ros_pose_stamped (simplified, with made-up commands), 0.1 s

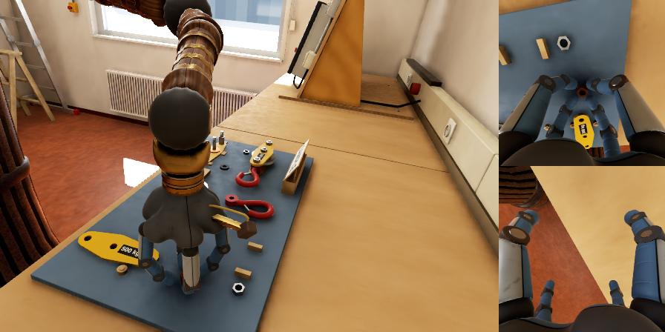R 353 -671 1252, 1 -1 -100, 17 -99 1, 195, tips 0 -110 179, 109 0 179, 0 109 179, -109 0 179. L 639 -237 995, 1 0 -100, 46 -89 0, 32, tips 0 26 179, 26 0 179, 0 -26 179, -26 0 179. Base. Camera 771 -603 1416, -9 88 -47, 99 15 8
right_pose: {position: {x: 0.3528, y: -0.6709, z: 1.2516}, orientation: {x: 0.996, y: 0.086, z: 0.004, w: 0.003}}
right_gripper: {position: 0.1954}
right_thumb: {thumb_x: 0.0000, thumb_y: -0.1096, thumb_z: 0.1789}
right_index: {index_x: 0.1094, index_y: 0.0000, index_z: 0.1790}
right_middle: {middle_x: 0.0000, middle_y: 0.1094, middle_z: 0.1790}
right_ring: {ring_x: -0.1094, ring_y: 0.0000, ring_z: 0.1790}
left_pose: {position: {x: 0.6386, y: -0.2370, z: 0.9952}, orientation: {x: -0.972, y: -0.235, z: -0.004, w: 0.002}}
left_gripper: {position: 0.0321}
left_thumb: {thumb_x: 0.0000, thumb_y: 0.0256, thumb_z: 0.1791}
left_index: {index_x: 0.0259, index_y: 0.0003, index_z: 0.1788}
left_middle: {middle_x: -0.0003, middle_y: -0.0261, middle_z: 0.1790}
left_ring: {ring_x: -0.0260, ring_y: -0.0003, ring_z: 0.1789}
base: {forward: 0.0000, left: 0.0000, turn_left: 0.000}

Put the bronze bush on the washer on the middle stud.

right_pose: {position: {x: 0.3529, y: -0.6711, z: 1.2515}, orientation: {x: 0.996, y: 0.086, z: 0.004, w: 0.004}}
left_pose: {position: {x: 0.6387, y: -0.2370, z: 0.9954}, orientation: {x: -0.972, y: -0.235, z: -0.004, w: 0.002}}
left_gripper: {position: 0.0233}
left_thumb: {thumb_x: 0.0000, thumb_y: 0.0206, thumb_z: 0.1791}
left_index: {index_x: 0.0209, index_y: 0.0003, index_z: 0.1788}
left_middle: {middle_x: -0.0003, middle_y: -0.0211, middle_z: 0.1790}
left_ring: {ring_x: -0.0210, ring_y: -0.0003, ring_z: 0.1789}
